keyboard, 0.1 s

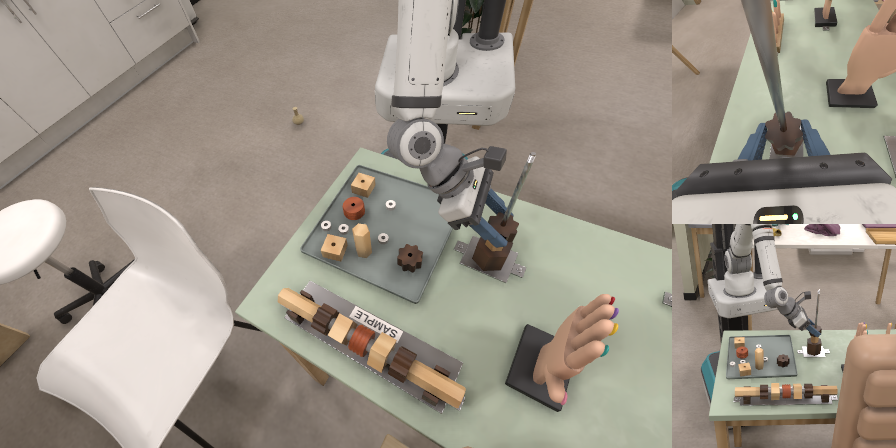R 208 544 342, 65 70 -30, -41 0 -91, 48. Camera 656, -12 82 57, 99 14 0

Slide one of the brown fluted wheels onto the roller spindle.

> z15
